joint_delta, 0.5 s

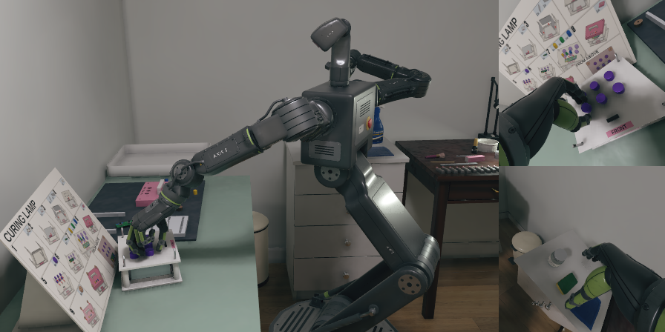R joints 85 130 -64 125 82 -76 39, 219 -565 259, 2 -1 -100, 74 -67 2, 96, tips 15 -12 123, 21 106 124, 4 106 125, -13 107 122, -28 104 102. L joints 49 114 -79 97 74 -30 46, 283 682 85, 1 0 -100, -73 -69 -1, 28, tips 15 -26 124, 23 -67 125, 6 -70 125, -10 -41 64, -22 -39 56. Torso joints 381. Base. Camera -468 1526 661, 45 -84 -31, -88 -47 -2

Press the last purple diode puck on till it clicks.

R500501500500500500500500t500500500i500500500r500500500 L492498550464641406366497t500499500i500500499m500503500r500500501l500500503 B500500500
